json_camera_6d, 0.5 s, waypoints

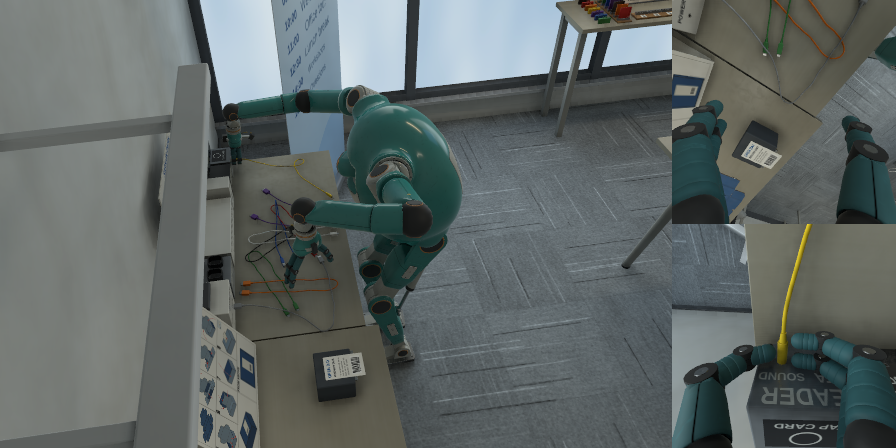R -421 -267 2539, -4 74 67, 24 66 -71, 15, tips 0 -17 129, 12 15 130, -12 15 131. L -77 135 1780, 4 73 68, 79 -44 43, 126, tips 0 75 145, 12 -74 147, -12 -74 147. Base. Camera 2312, -5 -73 -69
{"right": {"position": [-0.421, -0.267, 2.539], "rotation": [0.971, -0.129, 0.202, 0.236, 0.661, -0.712], "gripper": 0.015, "thumb": [0.000, -0.017, 0.129], "index": [0.012, 0.015, 0.130], "middle": [-0.012, 0.015, 0.131]}, "left": {"position": [-0.077, 0.135, 1.780], "rotation": [-0.612, -0.522, 0.595, 0.790, -0.441, 0.426], "gripper": 0.126, "thumb": [0.000, 0.075, 0.145], "index": [0.012, -0.074, 0.147], "middle": [-0.012, -0.074, 0.147]}, "base": [0.000, 0.000, 0.000]}

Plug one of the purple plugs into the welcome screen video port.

{"right": {"position": [-0.402, -0.286, 2.515], "rotation": [0.970, -0.140, 0.198, 0.240, 0.661, -0.711], "gripper": 0.031, "thumb": [0.000, -0.025, 0.130], "index": [0.012, 0.024, 0.131], "middle": [-0.012, 0.024, 0.130]}, "left": {"position": [-0.076, 0.135, 1.779], "rotation": [-0.612, -0.526, 0.591, 0.790, -0.443, 0.424], "gripper": 0.126, "thumb": [0.000, 0.075, 0.145], "index": [0.012, -0.074, 0.147], "middle": [-0.012, -0.074, 0.147]}, "base": [0.000, 0.000, -0.001]}
